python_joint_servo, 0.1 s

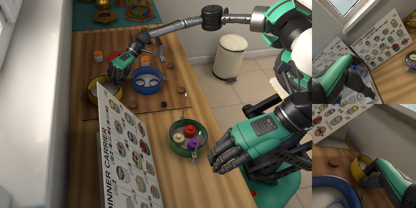R joints 85 40 -79 56 113 -34 -40, 742 -223 51, 27 21 -94, 77 55 34, 0, tips 16 40 124, 22 55 126, 4 52 124, -13 53 122, -28 64 109. L joints 95 69 -45 106 78 -98 30, 506 334 315, 0 0 -100, -100 0 0, 96, tips 15 12 123, 21 -106 124, 4 -106 125, -13 -107 122, -28 -104 102. Torso joints 199. Base. Camera 751 587 802, -14 -66 -74, -98 19 2
right.servo_j([1.484, 0.705, -1.373, 0.974, 1.972, -0.598, -0.692])
right.gripper.move(0.000)
right.move_thumb(0.016, 0.040, 0.124)
right.move_index(0.022, 0.055, 0.126)
right.move_middle(0.004, 0.052, 0.124)
right.move_ring(-0.013, 0.053, 0.122)
right.move_little(-0.028, 0.064, 0.109)
left.servo_j([1.653, 1.209, -0.787, 1.846, 1.356, -1.705, 0.524])
left.gripper.move(0.096)
left.move_thumb(0.015, 0.012, 0.123)
left.move_index(0.021, -0.106, 0.124)
left.move_middle(0.004, -0.106, 0.125)
left.move_ring(-0.013, -0.107, 0.122)
left.move_little(-0.028, -0.104, 0.102)
torso.move(0.199)
base.move(0.000, 0.000, 0.000)

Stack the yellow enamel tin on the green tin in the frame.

right.servo_j([1.604, 0.793, -1.488, 1.164, 1.905, -0.569, -0.487])
right.move_thumb(0.017, 0.060, 0.116)
right.move_index(0.020, 0.042, 0.121)
right.move_middle(0.004, 0.049, 0.123)
right.move_ring(-0.012, 0.051, 0.121)
right.move_little(-0.028, 0.062, 0.109)
left.servo_j([1.653, 1.212, -0.786, 1.849, 1.358, -1.705, 0.525])
